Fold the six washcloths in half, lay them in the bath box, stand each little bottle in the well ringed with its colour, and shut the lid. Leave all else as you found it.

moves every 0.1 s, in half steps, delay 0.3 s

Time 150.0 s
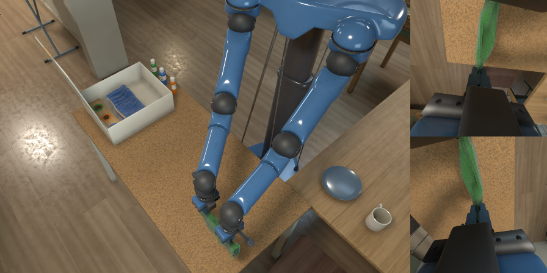C553 R496802383501600500419500441009e514732460 L517802354500600500581500558008e568736415

R463472548491494511500 L473472551491492509500
R453470558490492514500 L464470563489490513500
R449468563489490515497 L458468569489488515500
R443470565489490515500 L457470570487488516500
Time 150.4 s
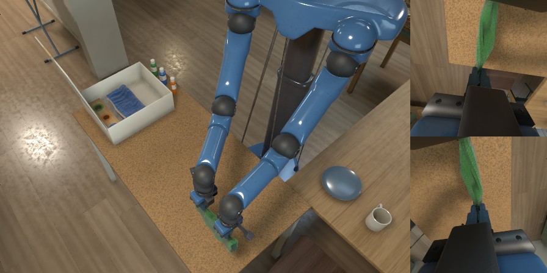C553 R493799387497600496421495439008e515744467 L514799359496600497580505560007e570746421

R442474563489490515500 L454474570486490515497
R439478563489490515500 L449480570489490513500
R438484564491490511500 L447484570490490510500
R438488564493492510500 L447488570491490509500
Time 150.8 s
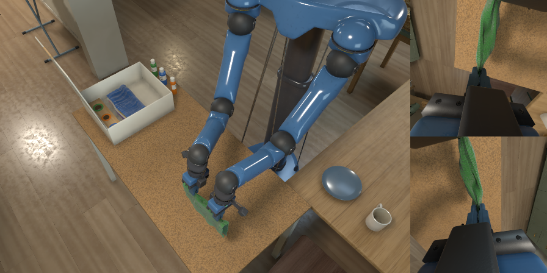C553 R482792400487598487426482435007e513760480 L506792374486598487573519565007e571757433

R438488564494492509500 L445488568491492509500
R436490562493492507500 L445490568490492507500
R436490562493494507500 L445490568492492506500
R436490562493494507500 L444490567492492506500
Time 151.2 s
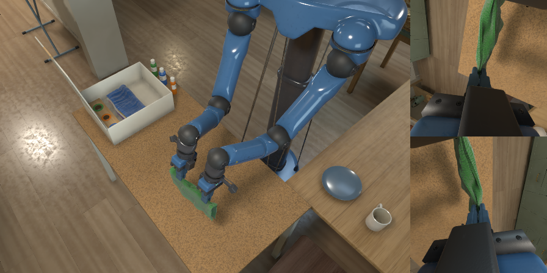C553 R468788414480595478433470432007e511769492 L494788389480596479567530568007e568762443

R437490560491492509500 L441492566490492507500
R434492559491492509500 L440494564491492509500
R433494557494494509500 L442494563493492507500
R441496552495494506500 L445494557493492505500
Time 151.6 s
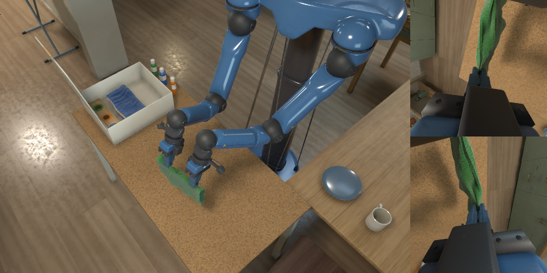C553 R454786428477593471439463430007e507773501 L482786405476593472561537570007e563762452

R448496544495494506500 L450496548493494505500
R458498535496496505500 L462498537493494505500
R470498524496498505500 L474500526495496503500
R485498510 L486498512
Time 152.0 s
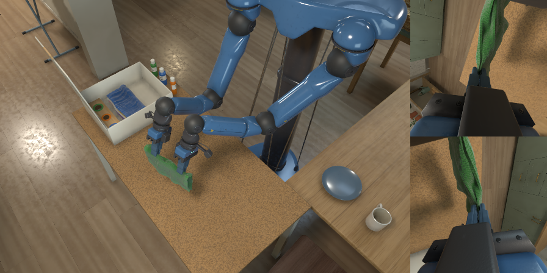C553 R441785441474590465445456429007e503775509 L469785419474590466555543571007e557759460

R495498503
hold
L500500497
hold
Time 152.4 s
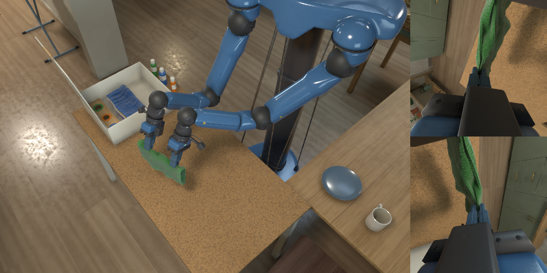C553 R434785446472588462447453429007e501776513 L463785425472588462553547571007e554756463

hold
B499497499
B498491497
B498485494
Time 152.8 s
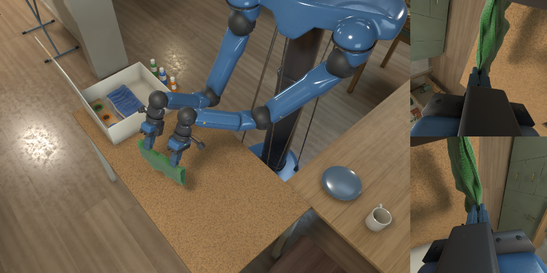C553 R434785446472588462447453429007e501776513 L463785425472588462553547571007e554756463

B497479492
B495473490
B494467488
B493463486
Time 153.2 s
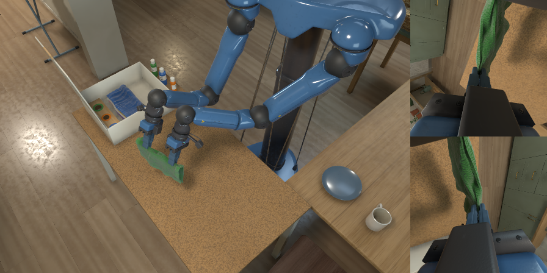C553 R432784449472588462447453429007e498776516 L461785427472588463553547571007e551756466

B492460485
B491457483
B491453482
R500500500500500500500 B491451481
